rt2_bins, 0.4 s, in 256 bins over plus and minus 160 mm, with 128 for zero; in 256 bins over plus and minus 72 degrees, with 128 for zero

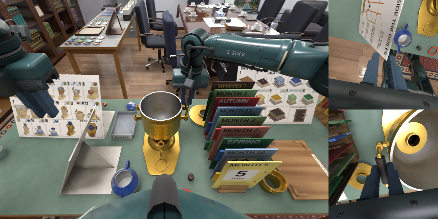R 521 -81 248, 1 1 -100, -2 100 1, 15. L 339 258 380, 1 0 -100, 0 -100 0, 16. Base. Head 0 45. Camera 111 0 611, 71 0 -70, 0 -100 0

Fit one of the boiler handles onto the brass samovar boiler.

0 128 128 128 128 128 128 189 128 128 128 128 128 128 218 128 128 128 128 128
